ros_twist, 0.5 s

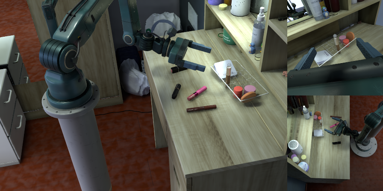R 471 137 121, 86 -46 -21, -47 -88 0, 110. Camera 139 -864 825, 8 77 -63, 98 -17 -9

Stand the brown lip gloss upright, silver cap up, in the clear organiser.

twist: {linear: {x: -0.012, y: 0.006, z: 0.016}, angular: {x: 0.00, y: 0.00, z: 0.00}}
gripper: {position: 0.110}
